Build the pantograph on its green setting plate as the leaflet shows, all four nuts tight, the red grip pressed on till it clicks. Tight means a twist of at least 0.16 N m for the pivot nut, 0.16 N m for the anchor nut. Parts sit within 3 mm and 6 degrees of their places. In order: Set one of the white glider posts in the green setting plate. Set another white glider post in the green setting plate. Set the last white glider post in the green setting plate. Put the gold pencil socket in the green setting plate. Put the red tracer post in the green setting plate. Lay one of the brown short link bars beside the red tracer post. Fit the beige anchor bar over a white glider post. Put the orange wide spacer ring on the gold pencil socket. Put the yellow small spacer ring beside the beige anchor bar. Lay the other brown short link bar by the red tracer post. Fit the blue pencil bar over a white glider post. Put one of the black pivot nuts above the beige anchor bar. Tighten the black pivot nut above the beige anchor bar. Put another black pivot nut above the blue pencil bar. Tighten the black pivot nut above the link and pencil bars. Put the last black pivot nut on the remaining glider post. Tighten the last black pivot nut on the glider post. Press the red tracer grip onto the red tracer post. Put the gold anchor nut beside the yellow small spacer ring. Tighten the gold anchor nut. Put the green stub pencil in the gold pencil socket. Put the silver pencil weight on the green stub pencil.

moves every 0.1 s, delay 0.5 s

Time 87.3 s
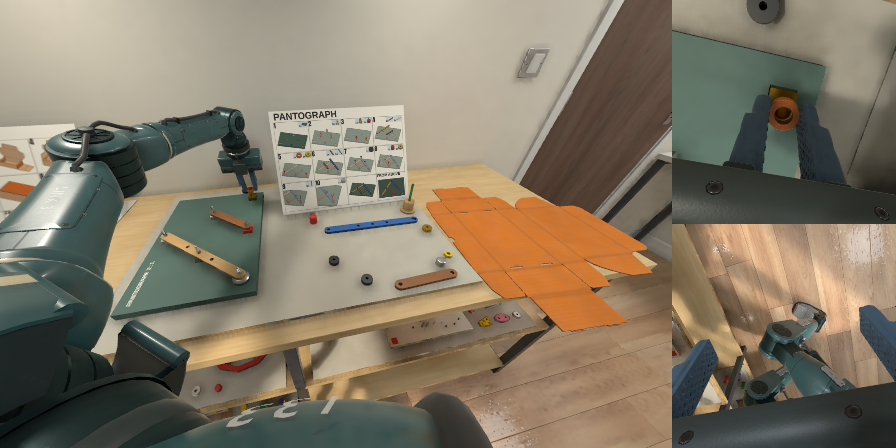C539 R621582237500600500517500402110e615539163 L430591410497598518598499521022e416535327

L499502501
hold
hold
hold
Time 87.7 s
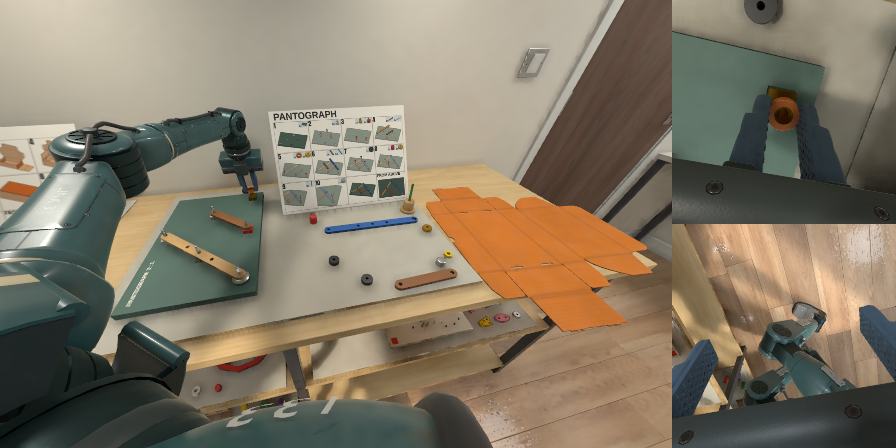C539 R621582237500600500517500402110e615539163 L431592410497598518598499521022e416535327

hold
L500503500
L500505500501500501500
L500507500
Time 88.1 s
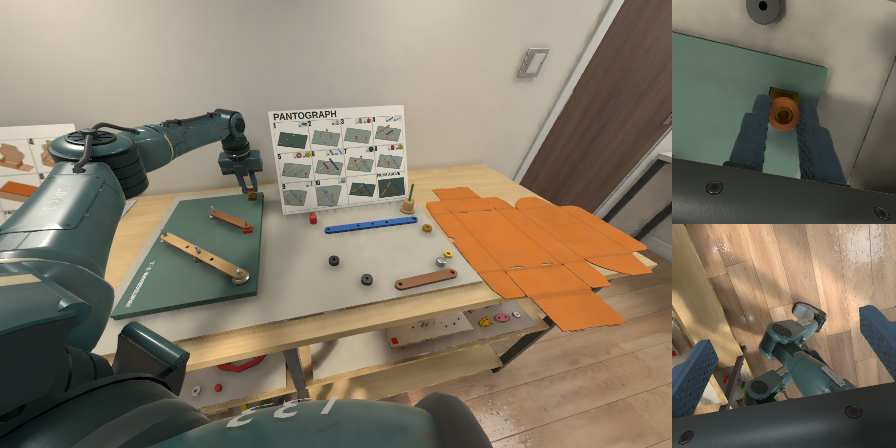C539 R621582237500600500517500402110e615539163 L430592410497598518598499521022e416535327

L500506500
L500507500501500500500
L500506500
L500504500
hold
